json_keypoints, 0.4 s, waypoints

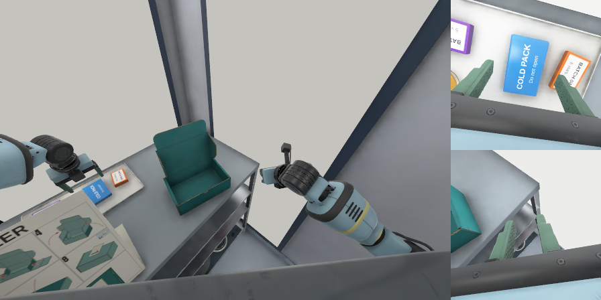R 484 -204 120, 70 8 -70, 12 -99 0, 32. L 524 506 87, 19 18 -96, 68 -73 0, 93. Base. Head -5 42. Camera 95 -7 598, 74 -6 -67, -9 -100 0
{"right": {"points": [399.9, -214.6, 204.6, 481.3, -178.4, 120.0, 487.6, -230.5, 120.0]}, "left": {"points": [501.4, 484.4, 202.3, 562.9, 464.9, 86.3, 485.2, 547.6, 86.7]}, "base": [0.0, 0.0, 0.000], "head": [-0.086, 0.734]}

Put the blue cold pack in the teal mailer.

{"right": {"points": [399.8, -214.5, 204.5, 481.2, -178.3, 120.0, 487.5, -230.3, 120.0]}, "left": {"points": [501.2, 482.1, 129.9, 562.8, 463.5, 13.8, 483.9, 545.1, 14.4]}, "base": [-0.1, -0.3, 0.000]}
